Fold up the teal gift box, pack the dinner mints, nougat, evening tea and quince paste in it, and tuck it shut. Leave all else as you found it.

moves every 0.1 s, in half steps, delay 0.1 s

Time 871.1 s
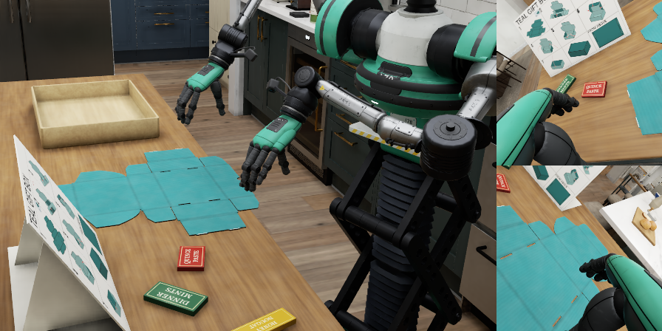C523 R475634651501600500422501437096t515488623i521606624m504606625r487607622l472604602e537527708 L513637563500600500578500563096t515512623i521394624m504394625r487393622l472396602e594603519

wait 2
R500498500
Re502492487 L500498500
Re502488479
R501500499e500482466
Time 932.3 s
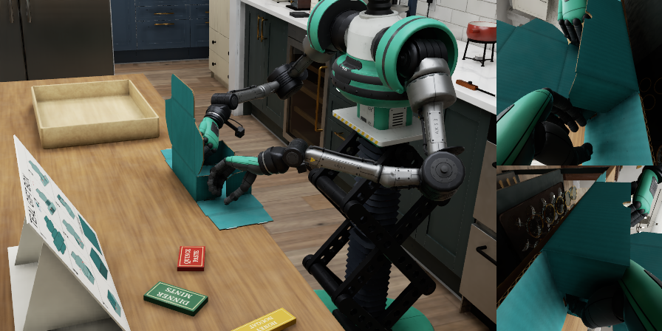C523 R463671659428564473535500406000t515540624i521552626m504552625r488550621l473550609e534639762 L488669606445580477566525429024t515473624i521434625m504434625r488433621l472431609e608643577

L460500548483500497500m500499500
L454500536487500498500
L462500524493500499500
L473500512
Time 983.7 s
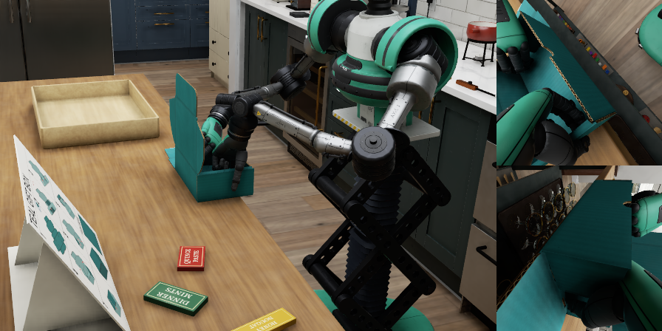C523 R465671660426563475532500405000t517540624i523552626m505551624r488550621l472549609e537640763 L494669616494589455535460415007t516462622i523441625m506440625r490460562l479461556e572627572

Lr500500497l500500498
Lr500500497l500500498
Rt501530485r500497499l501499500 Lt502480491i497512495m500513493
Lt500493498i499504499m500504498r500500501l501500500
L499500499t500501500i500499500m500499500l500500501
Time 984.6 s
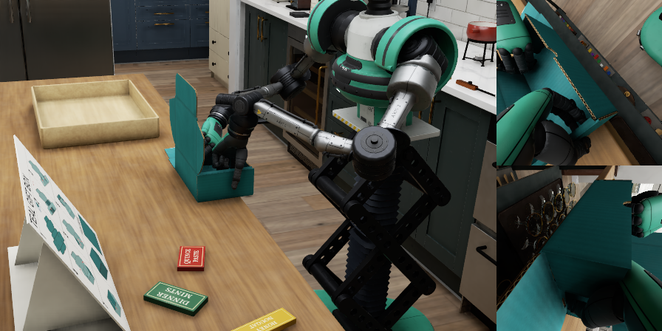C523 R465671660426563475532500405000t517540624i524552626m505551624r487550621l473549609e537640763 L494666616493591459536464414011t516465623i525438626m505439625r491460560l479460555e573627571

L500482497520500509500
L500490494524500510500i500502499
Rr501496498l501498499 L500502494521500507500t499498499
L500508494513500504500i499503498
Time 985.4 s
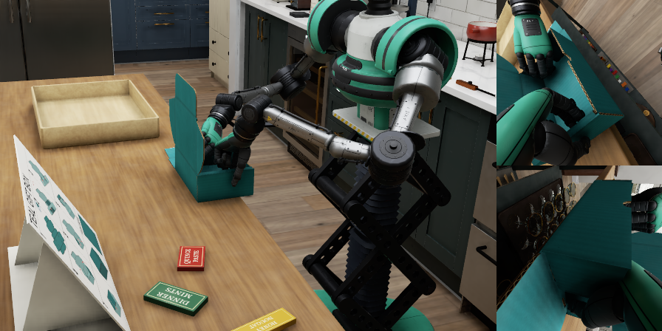C523 R465671660426563475532500405000t517540624i524552626m505551624r487550621l473549609e537640763 L494664616485596476538483409010t515465623i524439624m506439625r490460562l479461556e581628567

Lt501486495i498508498m500509496r500499500l500499500
Lt503474488i498514495m499514493r500500497l501500497
Lt503475488i498514495m499514493r500500497l501499498
Lt503475488i498514495m499514493r500500497l501499498
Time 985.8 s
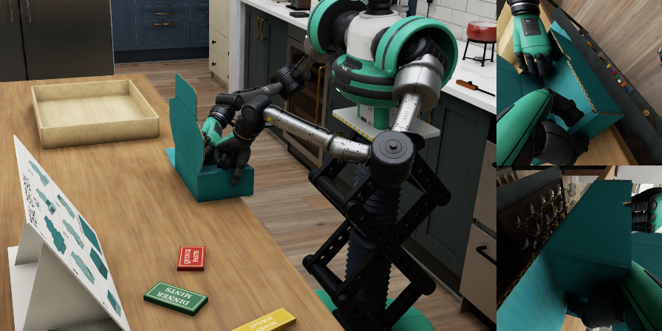C523 R465671660426563475532500405000t517540624i524552626m505551624r487549621l473549609e537640763 L494665616485596476538483409004t516461622i523442624m506441624r490460561l479460556e581628567

Ll500500498
Lt503474488m499514494r500499497l500500498
Ll500500498
hold
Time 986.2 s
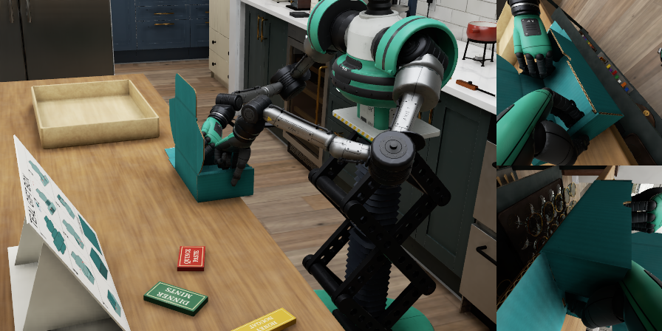C523 R465671660426563475532500405000t517540624i524552626m505551624r487549621l473549609e537640763 L494664616485596476538483409004t515461622i524442624m505442624r490459558l479460553e581628567

L497502500500500500500t503477489i498513495r500499498l500499498
L499502499507500501500t503481492i498511496m501512495
L500504497513500504500t502483493i498509497m501510496
L500506497514500506500t502485494i498508497m500509496r499499499l500499499
L500510497513500504500t501487495i498507497m499508496
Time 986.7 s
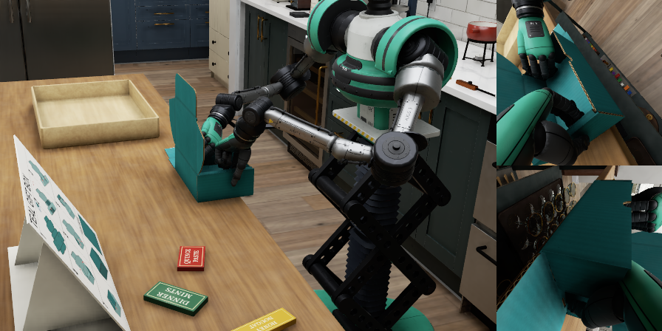C523 R465671660426563475532500405000t517540624i524552626m505551624r487549621l473549609e537640763 L494664616483597482538490408004t515461622i523442625m507442625r490458556l478459551e584628566

L500516497508500503500t501488495
L499522499t502489496i499506498m500507497
L499526499t502489496
Rt500530485r501495498 L499528499i500505499m500506498
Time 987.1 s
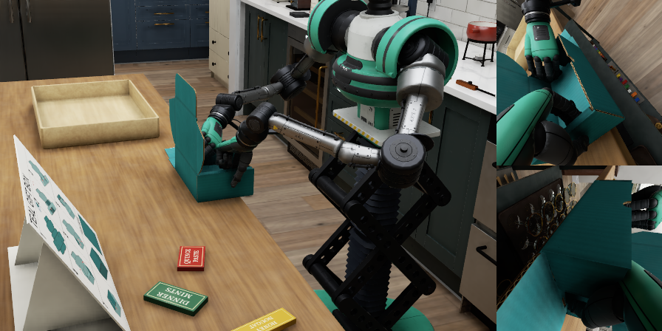C523 R465671660426563475532500405000t517540624i524552626m505551624r487550621l473549609e537640763 L494665616480597487538496408004t515462622i523443624m506442624r490457556l478458551e586629566

hold
L501520499i499504499m499505498
hold
hold
L500526497t503485495i499506498m500506498
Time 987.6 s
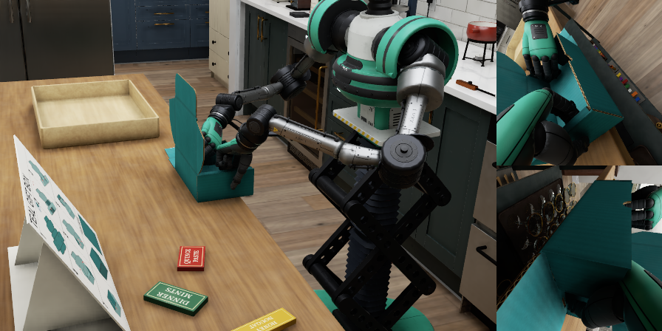C523 R465671660426563475532500405000t517540624i524552626m505551624r487549621l473549609e537640763 L494666616479597487538496408004t515462622i523443624m506443624r489457555l478458550e586629566

L500532497t503484494m500507498
Rr501494497 L500536497t503483494i499508497m500509497
L500540497
hold
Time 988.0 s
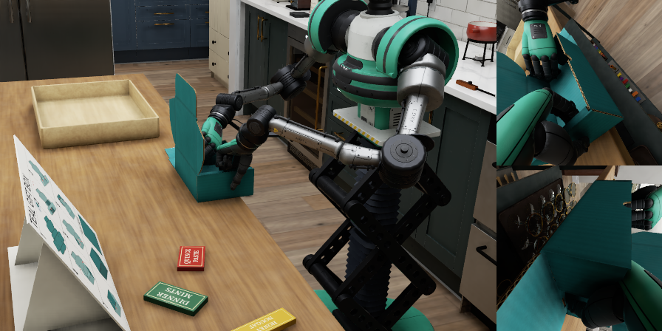C523 R465671660426563475532500405000t516540624i524552626m505551624r487549621l473549609e537640763 L494667616479597487538496408004t515463623i522444624m506444623r489457554l478458550e586630566

L501540496
hold
hold
R501514501 L503530497497500491500t501490497i500503499m500504499r500500501
R501512501 L501520499493498490500t500499500i500500501m500501500
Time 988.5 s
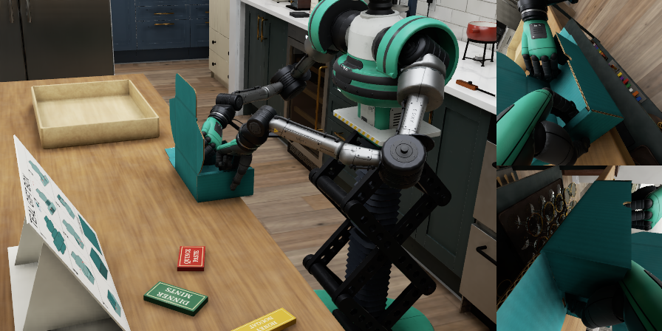C523 R465671660426563475532500405000t516540624i524552626m505551624r487549621l473549609e537640763 L494667616479597486538495408004t514464623i523445624m506444623r489457554l478458550e586630567

L500510497492498491500t500501500i500499500m500499500
L500498500490500493500i500499500m500499500
Ri495480491r502493497l500499500 L499494501483500491500i500500499
L497494503477500488500r500500499
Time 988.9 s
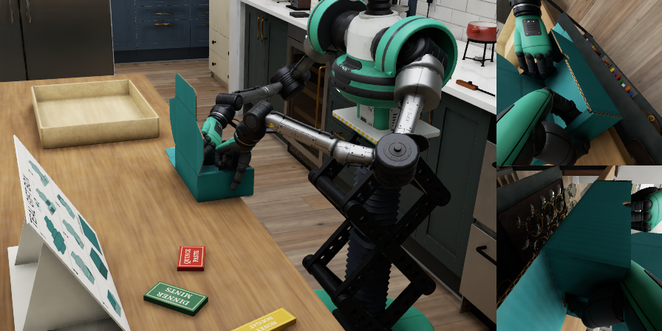C523 R465671660426563475532500405000t516540624i523552626m505551624r487549621l473549609e537640763 L494667616485596477538484409008t514465623i523442624m507442624r490457555l478458550e582629567

L497496506473500487500m500501499r500500499
L497502506472500488500m500502499
L499508504473500490500i499503499
L497512503477500491500t501500500
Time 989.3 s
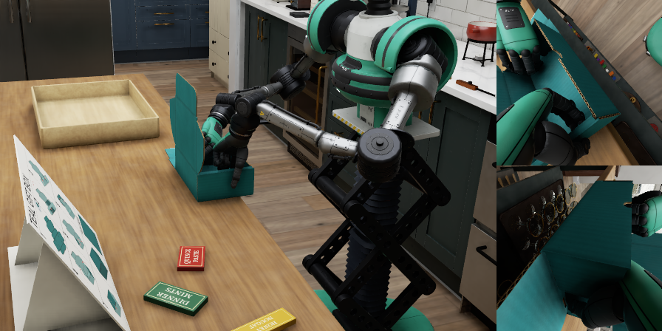C523 R465671660427563476532501405000t516540624i523552626m505551624r487549621l472549609e537640763 L494667617493591458536463414009t514466623i523441624m507442624r490457554l478458550e573627571

L499518501485500493500
L500522500489500494500t501498499m499502499
L500520497t501496499i500503499
Lt501494499i501498501m500500501r500503512l501503509
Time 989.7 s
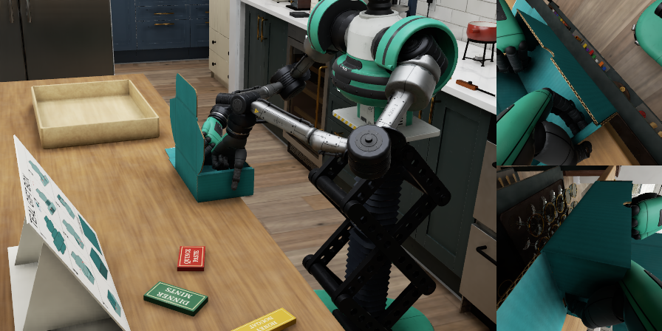C523 R465671660427563476532501405000t516540624i523552626m505551624r487549621l472549609e537640763 L494668617496587451534455417013t515471624i522443623m506442623r490457554l478458550e570627573

L500512497t502480494i500503499m500504499r500502509l501503507
Lt504469488i499510497m499510496r500500504l501501503
Lt504468486i498514494m499514493r500500497l501499498
Rm499493496r502492496l501498499 Lt503473488m499515492r500500497
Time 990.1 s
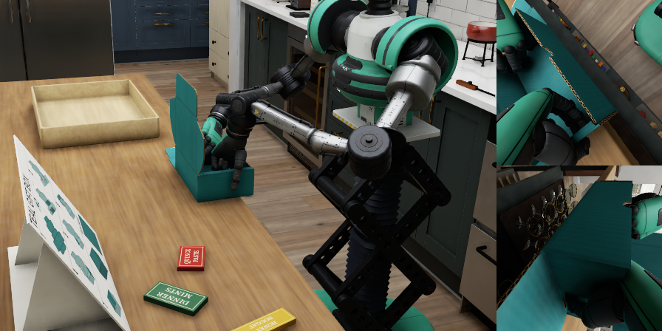C523 R465671660426563476532501405000t516540624i523552626m505551624r487549621l472549609e537640763 L494669616495588452534456417008t515464622i523442624m506441624r490459562l479460556e570627573

L499510499501498501500t503474489i498514494r500499497l501499498
L500510497506498503500r500499497l500500498
L500508497510500504500
L501508496514500506500m500514493r500499498l500500498
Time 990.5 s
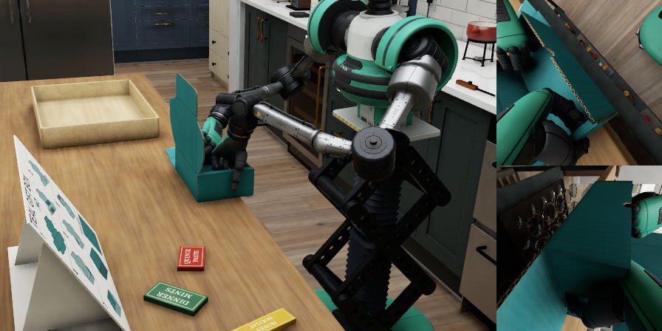C523 R465671660427563476532501405000t516539624i523552626m503551624r488549621l472548609e537640763 L494669617493590458536463414006t515464622i522443623m505443623r490459558l479460553e573628571

L501508496515500507500e526500483
L500506494517500506500
L500506494517498506500t504473488m500511494r500500499l500499499
L501506493514498506500
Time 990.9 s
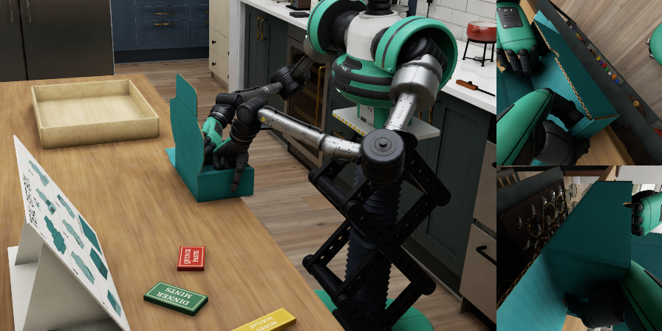C523 R465671660427563476532501405000t516539624i523552626m503551624r488549621l472548609e537640763 L494669617488594468537474411004t514465623i522446623m505446622r490455557l478459552e577628569

Lt504471487i499509496m500509495r500501499
L501508493507498501500i499508497m500508496
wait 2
L500512492501498499500i499508496
L500514492494498497500
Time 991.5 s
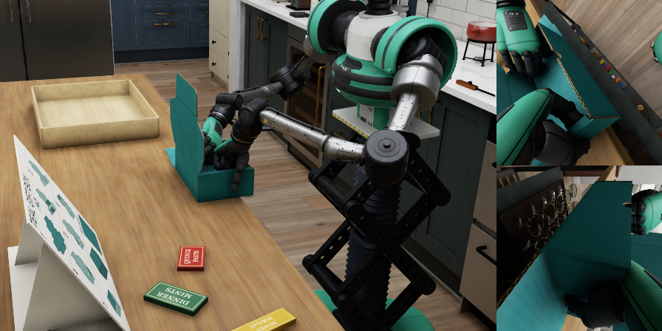C523 R465671660427563476532501405000t516539624i523552626m503551624r488549621l472548609e537640763 L494669617488594470537476410004t514465623i522446623m505446622r490455558l478459551e578628569

L501518493490498496500t503471487
L501520493489498494500i499509496
R500510500 L501522493487498493500i499510496r500501499
L501524493487498493500
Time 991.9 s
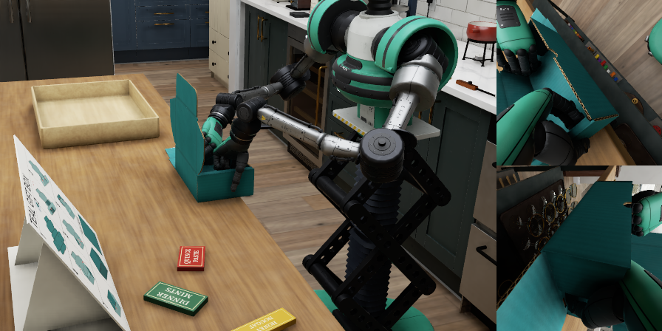C523 R465671660427563476532501405000t516539624i523552626m503551624r488549621l472548609e537640763 L494669617490592462536468413005t514465623i523445623m505444622r490456557l478459551e575627570

Lt505471487i499509497
hold
L502522490
hold
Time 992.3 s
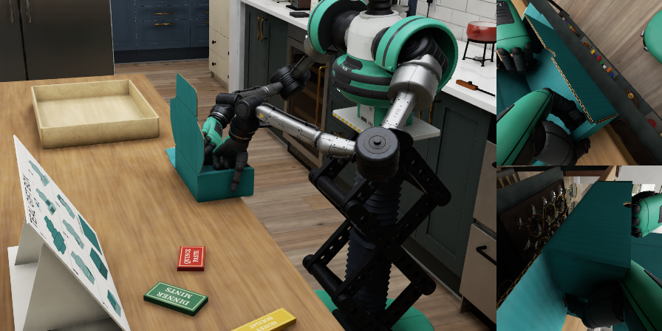C523 R465671660427563476532501405000t516539624i523552626m503551624r488549621l472548609e537640763 L494669617491591459536465414005t515465623i523445623m505444622r490457556l478459551e574627570

Lt503478491i498507497m500508497
L501518493t501492498i499502499m500503499
L500512494t500501500i500499500m500499500
L500506497
L499498499
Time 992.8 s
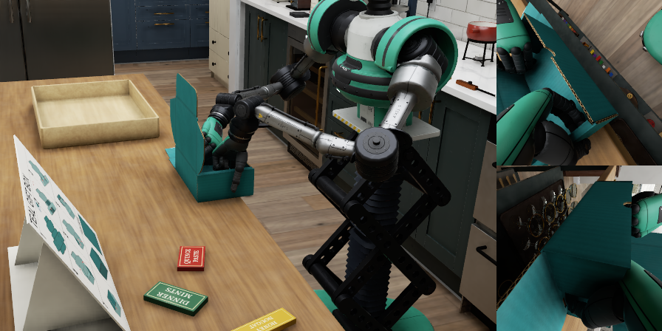C523 R465671660427563476532501405000t516539624i523552626m503551624r488549621l472548609e537640763 L494669617492591458536464414008t515467623i523443623m505444622r490457556l478459551e573627571

Lt500501501i501494502m501494503r500503510l501502508
L500496500t501496500i500497502m501496503r500503509
L500490500503500500500t501490498i500501500m500500501r500501504l501501504
L499482499507500501500t501488496i499505498m500504498r500500497l500500498
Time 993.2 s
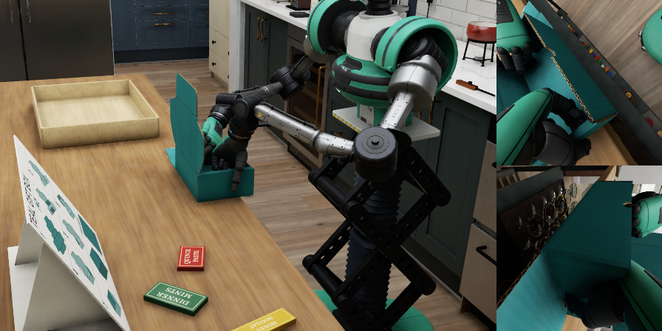C523 R465671660427563476532501405000t516539624i523552626m503551624r488548621l472548609e537640763 L494668616493591459536464414010t515465623i523439625m506439624r490459564l479461558e573627571

L499480499513500504500t500493498m500503499r500500497
Rt500530485i496479490r501493495l499500500 L500480497515500507500t500495499i500502500m500501500r500500497l501499498
L501486493524500510500t500495499i500500501m500499501r500500497l501499498
L503494489530498513500t500494499m500499501r500500497l500499498
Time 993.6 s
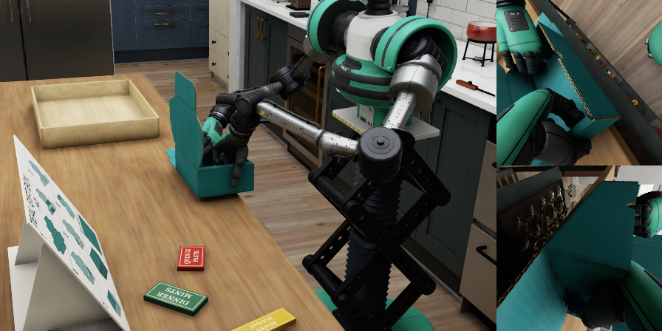C523 R465671660427563475532500405000t516539624i522552626m503551624r487548620l472548609e537640763 L494665617489594469536475410013t515468625i523440625m506441624r490457562l479460555e577627568

Rr502493496l501500500 L503500489528498512500t499494498i500499500m500498501r500500497
L502506490521498510500t500489497i500501499m500499500r500501498
Lt501477492i499506498m500505498r500502499
Ri497481491r501493496 L499502493506498503500t503465486i498513496m499511495r500501499
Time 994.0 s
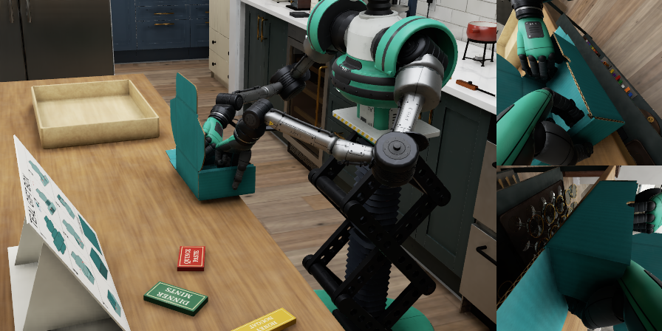C523 R465671660427564476532501405000t515539624i522551626m503551624r488550621l472549609e537640763 L494666616483597482538489408017t515471625i523439625m506439625r489455562l478459554e583628566

Lt504460482i498515494m499513494l500499499
L499498496t504460481i498511495r500500499l500499498
Lt504461481i499506498m500504499r500501499
Li500503499m500502500
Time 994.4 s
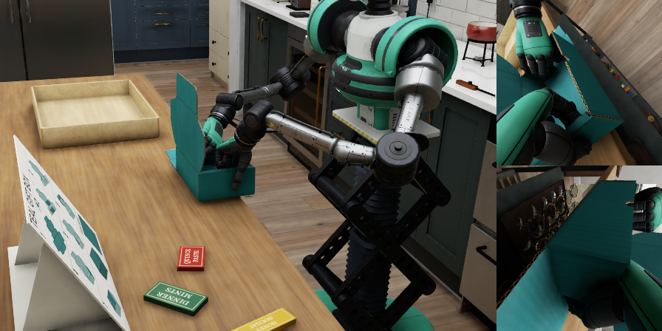C523 R465671660427564476532501405000t515539624i521551626m503551624r488550621l472549609e537640763 L495666616483597481537488408004t515467624i522449622m505448621r489452563l478458552e583628566

Ll500500499
Lr500502498
Lt503466484m500502499
L497502500t503467485i499502499m500501499
L499508499t502469486i499501500m501500500
L499514499507498501500t502470487i500501500
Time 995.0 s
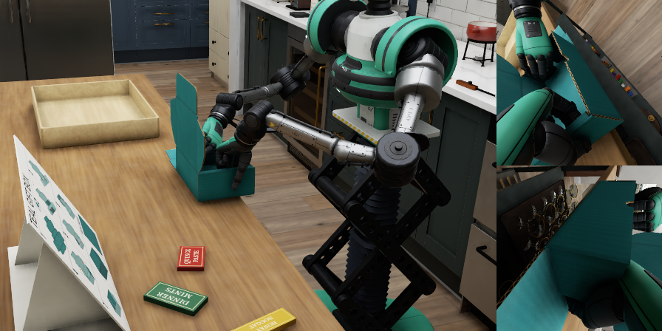C523 R465671660427564476532501405000t515539624i521551626m503551624r488550621l472549609e537640763 L494667616483597481537488408004t515467624i522448622m506447622r489452563l478459551e584628566

L499518499m500500501
L499520499507498501500t502471488
L500528497t502471488i500501500
L501534496t501471488i499500500
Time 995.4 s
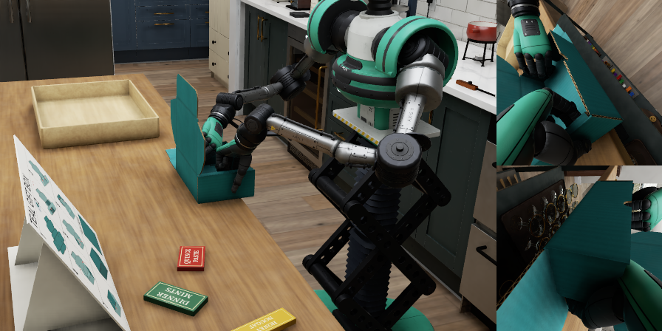C523 R465671660427564477532502405000t515539624i521551626m503551624r488550621l472550610e537641763 L494668616481596482537490408005t515467624i523448623m506447623r489452562l478459551e584629566

L501542496t503473489i499503498m500504497
L503548494509498497500
L501548493
Ri498482491r501494496l500498499 L500536494
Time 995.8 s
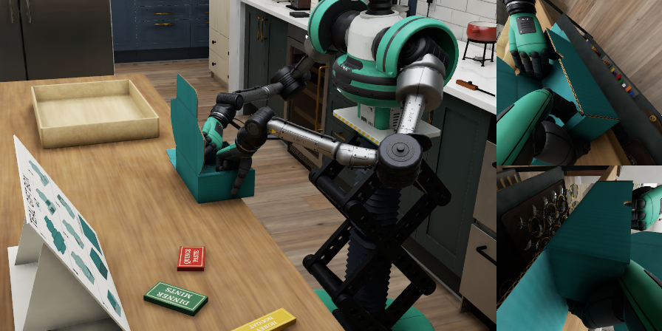C523 R465671660427564477532502405000t515539624i521551626m503551624r488550621l472550610e537641763 L494670616480596482537491408004t513468624i522449622m506449621r489452562l478458550e585630567

Li500502500
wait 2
L501538493
Rt502531485i498482492r500495497 L501542493
L503548492
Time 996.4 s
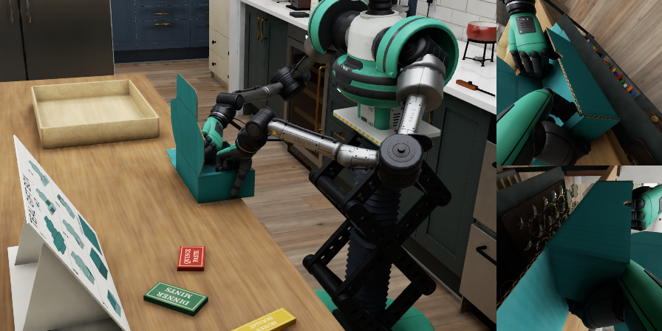C523 R465671660427564477531502405000t515539624i521551626m503551624r488551620l471550609e537641763 L494671616480596482537491408004t514468624i522449622m506449621r489452562l478458550e585630567

L503552492
L504554490m500501500
L504556490
L504556490
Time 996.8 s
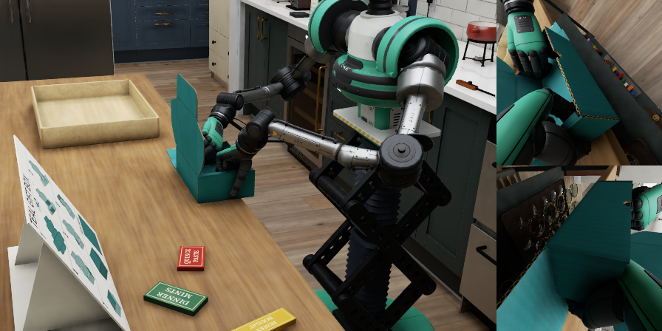C523 R465671660427564477531501405000t515539624i523551626m503551624r487551620l471550609e537641763 L494671616479596481537490408004t514469624i522449622m506449621r489453561l477457548e585630567

R494504497501500499500 L494504497501500499500l501501503
hold
L493506499t503474490m499503498
Li499504498
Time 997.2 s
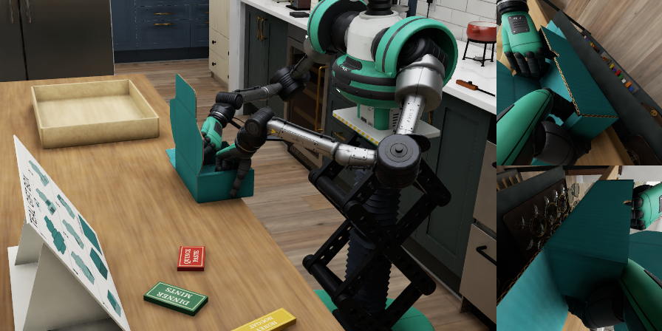C523 R464671660427565478531502405000t515538624i523550626m503551624r487550620l471549609e536641762 L493671615479595479537488408005t515467624i523448623m506448622r489453562l477458549e585630567

Ri497483492r501496498
hold
hold
hold
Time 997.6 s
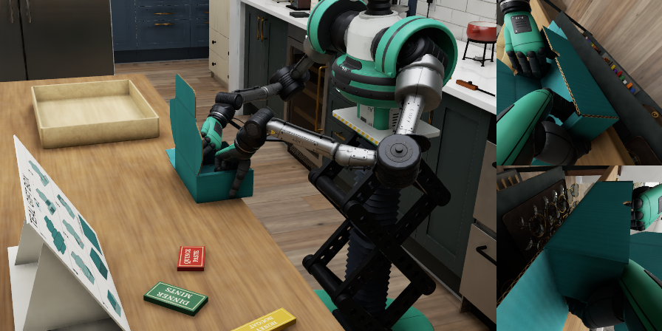C523 R465671660427565478531502405000t514539624i519551626m503551624r488550620l471549609e536641762 L493671616479595479537488408005t514467624i522448622m505448621r489453562l477457549e585630567

hold
R499504499497500503500 Lt502475491r500501499
R499508499 Lt501488496i500501499m500501499l501500501
R500512500 Lt501500500i500499500m500499500r500500501l500500501
Rt503531485m502493496r500497499l501498499 L500504500t500501500r501500500
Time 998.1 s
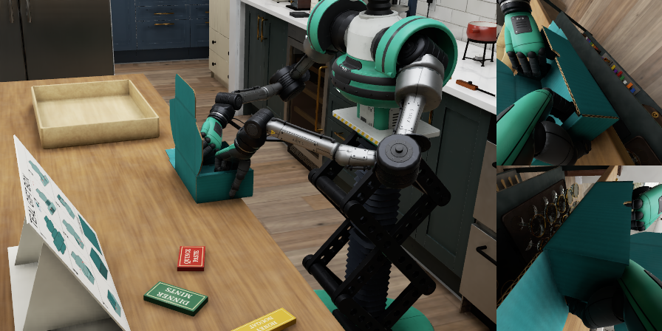C523 R465671660427565477531502405000t514539624i518551626m503551624r488550620l471549609e536641762 L493671616479595479537488408005t514468624i522448622m505448621r489453562l477457549e585630567

R499512501 L500500500t500501500i500498500m500498500r500500499
L499498499t500501499i500498500m500498500r500500499
Rm500495498 L499496499t500503500i500496501m500496501r500501500
L499496499t501505500i501489502m500489503r500504501l502503503
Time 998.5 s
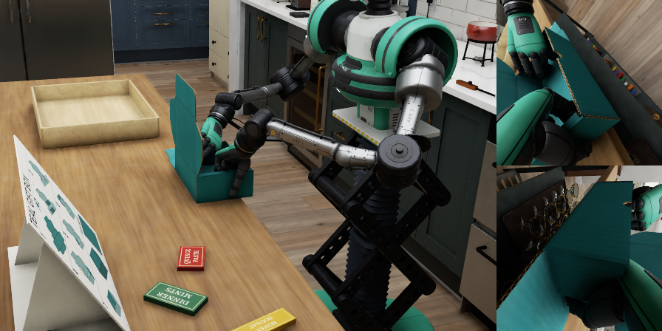C523 R465671660428565477531502405000t514539624i518551626m505551624r487550620l470549609e536641762 L493671616479596481537490408012t514471624i522444623m505444622r489452562l477457550e585630567

Lt501504500i501486502m501489503r501506503l502503507
L500498497t501501500i501487502l501502507
Li501497501r501504501
Lt500499500i500502500r500505501l501500503
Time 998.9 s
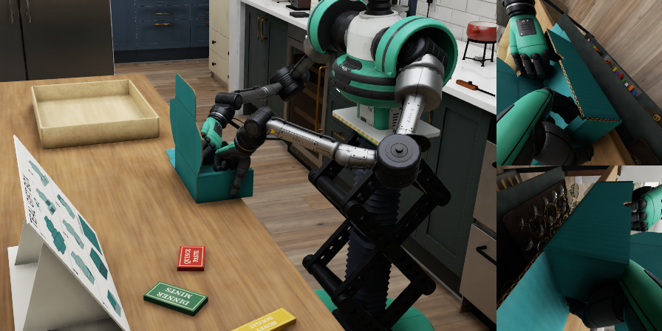C523 R465671660428565478531502405000t514539624i518551626m505551624r487550620l470549609e536641762 L493670616479596481537490408028t515475624i524429625m506433625r490457566l478461557e585630567

L500502494500500500500r500505501l501500502
L501496496493498499500r501505501
L501486496484498498500t500497500i500503500m500502500r501503500l500500501
L500478497479500496500t500494499i500502500m500501500r500500498
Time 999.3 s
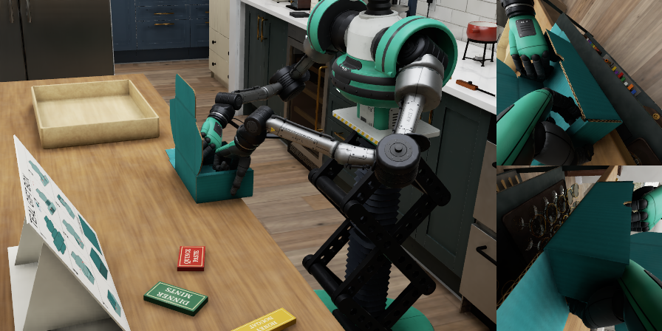C523 R465671660428565478531502405000t514539624i518551626m505551624r487551620l470549609e536641762 L493669616479595477537486408027t515474625i524432625m506433625r490461569l479461559e583629567

L501474499477500494500t501486496i499506498m500505498r500500496l500500498
Rt505531485i501481491m500494497r501498499 L501482499480500494500t502477492i498512496m500510496
L500492497483500494500t503471488i498516495m499514494r500500497l501500497
L500504494490500496500i499512496r500500497
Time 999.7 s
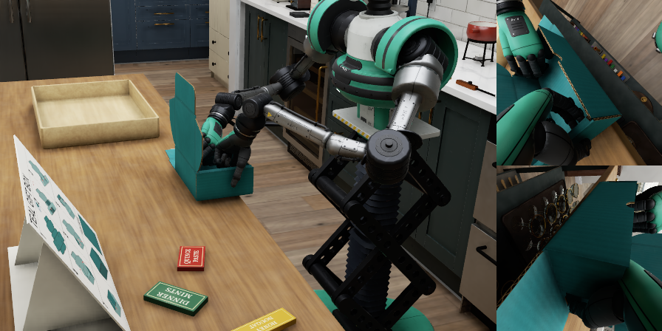C523 R465671660427565477531502405000t514540624i519552626m505551624r488550620l471548609e536641762 L494664615483591462536470412009t516464622i522439623m506440622r490460565l479461557e577627568

L501512493496500499500t502475488i499509498m500508498r500500497l501499498
Lt502477490m500508498r500500497l500500498
Ri499482492 Lt501480491i499508498m500508498r500500497l500500498
Lt500485494i500506498m499505499r500500497l500500498
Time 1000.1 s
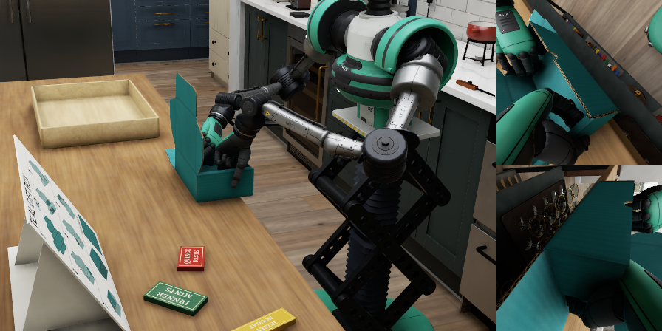C523 R465671660427565477531502405000t515539624i520552626m505551624r488551620l471549609e536641762 L494666614484590460535467412005t516461622i522441624m506441623r490461561l479460555e577627568

L500504497t501477489i499510496m499510496r500499497l500499498
Lt502475488i499511496l500499498
Lt502473487i498513496m500513495r500499498
Ll500499499
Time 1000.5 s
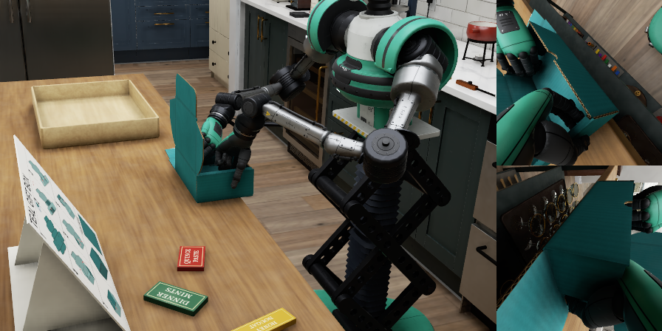C523 R465671660427565477531502405000t515539624i522552626m505551624r488551620l471549609e536641762 L494666615484590460536467412005t516462623i522441624m507441623r490459557l478458551e577627568

hold
Lt502472486i499513495r499499499l500499499
hold
L500502494501498499500
L500502494508498503500t501472486r500498499
L501502493514500506500
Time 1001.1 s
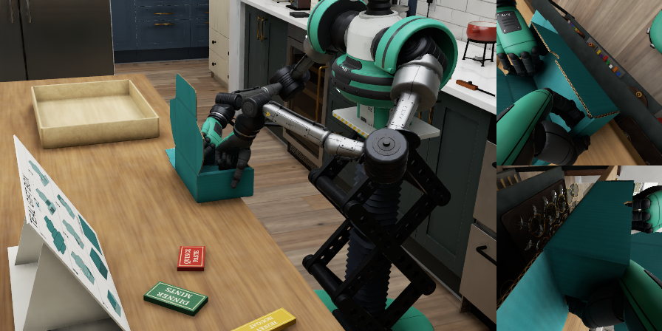C523 R465671660427565477531502405000t515539624i522552626m505551624r488551620l471549609e536641762 L494666614483591463537471412005t516461623i524442624m507442624r490458556l478458551e579627567

L501500493518500507500
Ri498483492m500493496r500499499l502498499 L501500493521500507500
L501500493523500509500
L501500493523500509500
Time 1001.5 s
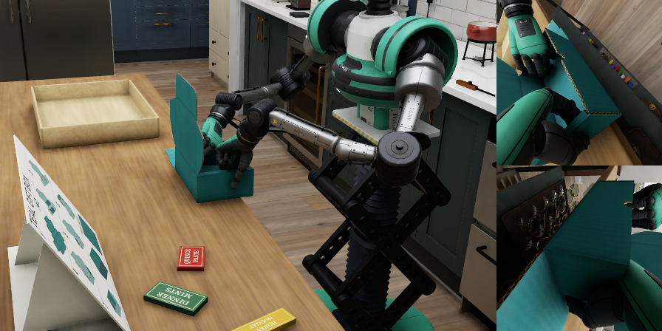C523 R465671660427565477531502405000t515540624i520552626m504551624r488551620l471549609e537641762 L494666614478594476537485408004t516460622i524441624m507441624r490457556l478458551e584628565

Ri500481491r500499500 L500502494523500509500t501474487m498514493
L500502494523498509500
L500500494524498510500
Ri498483492 L500500494524500510500
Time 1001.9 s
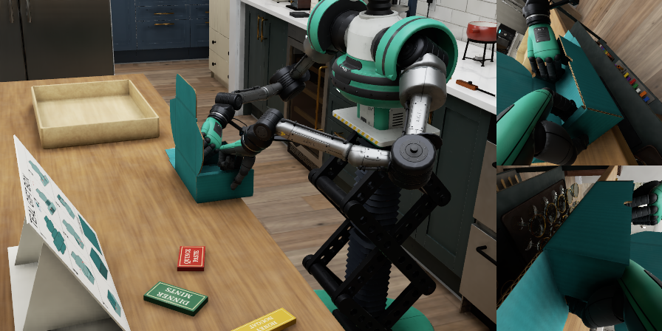C523 R465671660427565477531502405000t515540624i522552626m504551624r487551620l471549609e536641762 L494666614470595493538506408003t515460622i524442624m505441624r490456556l478458551e593629564

L500500494524500510500
L500500494524498510500
L500500494523498509500
L499500496517498506500
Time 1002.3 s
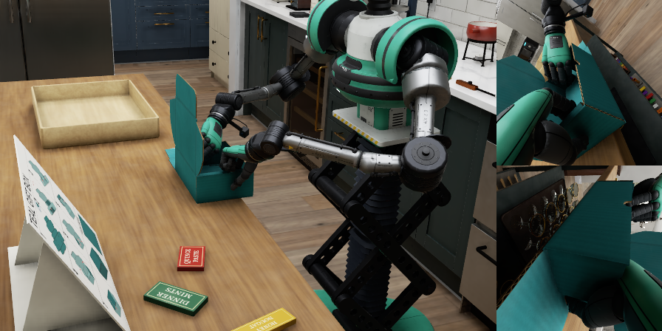C523 R465671660427565477531502405000t515540624i522552626m504551624r487551620l471549609e537641762 L495666614464593507537521410003t514460622i524443624m505441625r490456557l478458551e597629563

Lt503474487i498511495m500516491
hold
hold
hold
L499498499494500494500
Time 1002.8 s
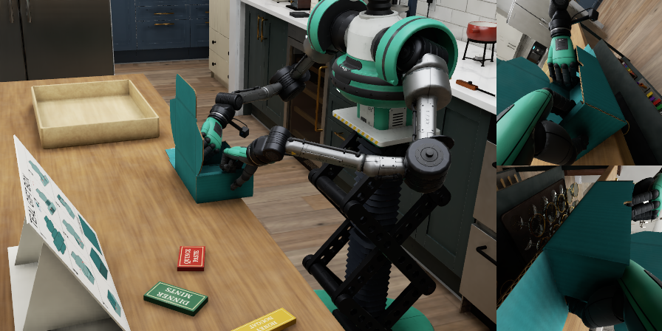C523 R465671660427565477531502405000t515540624i522552626m504551624r487551620l472549609e537641762 L494666614462592511537526411003t514460622i524443624m507441625r490456557l478458551e599630564

L497498500485500490500
L497498503479500487500t504475487
Rt505531484i498483493l500498500 L499500504478500486500
L497500506473500484500
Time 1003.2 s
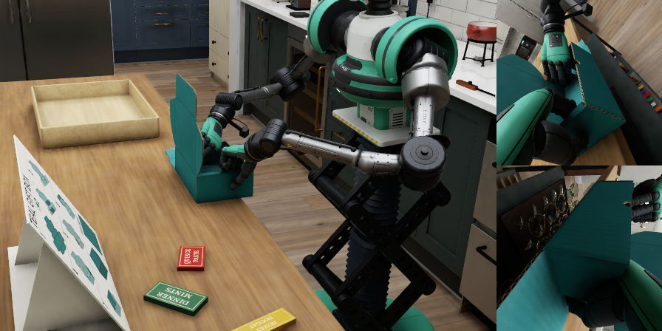C523 R465671660427565477531502405000t515540624i521552626m504551624r487551620l471549609e537641762 L494666614468595499538512408003t515460622i524442624m507441625r490457555l478458550e594628563

Ri499481492l501497499 L496500504473500484500
Ri502478490m501492496 L497500503479500487500
L497502500486500489500
Ri498482492 L497504497500500494500
